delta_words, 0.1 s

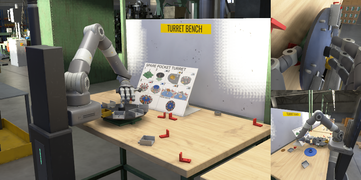R -59 526 1857, 10 42 -90, 5 -91 -42, 64, tips 0 -44 176, 30 43 178, 0 44 178, -30 44 178. Base. Camera 1450, -1 23 97, 100 3 0

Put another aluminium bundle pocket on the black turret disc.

R left 2 down 1 away 10 ccw 1 open 4t500495500i500500500m500500500r500500500 B500500500
